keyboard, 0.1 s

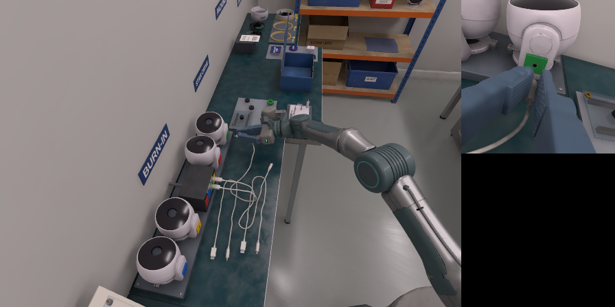R -7 794 814, -92 32 23, 24 1 97, 7. Base. Camera 866, -4 75 66, 100 6 0

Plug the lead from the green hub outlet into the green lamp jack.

> x7
